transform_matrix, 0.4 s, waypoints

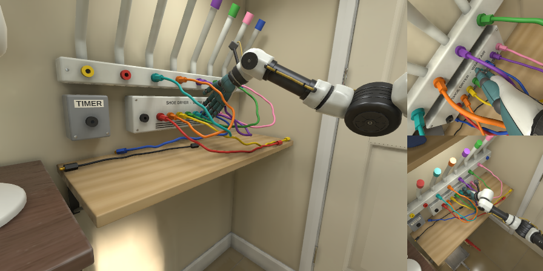R 654 -549 967, 85 37 -36, 15 -85 -51, 29, tips 56 104 74, 26 144 97, 3 153 103, -18 146 95, -40 123 85. Base. Camera 470 113 979, 22 -95 -20, -97 -23 3
matrix: 0.498 0.153 0.854 0.654 -0.378 -0.848 0.372 -0.549 0.781 -0.508 -0.364 0.967; gripper: 0.029; thumb: 0.056 0.104 0.074; index: 0.026 0.144 0.097; middle: 0.003 0.153 0.103; ring: -0.018 0.146 0.095; little: -0.040 0.123 0.085
base: 0.000 0.000 0.000

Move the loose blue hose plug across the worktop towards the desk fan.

matrix: 0.491 0.180 0.853 0.653 -0.368 -0.844 0.390 -0.545 0.790 -0.505 -0.348 0.963; gripper: 0.030; middle: 0.005 0.154 0.101; ring: -0.016 0.144 0.099
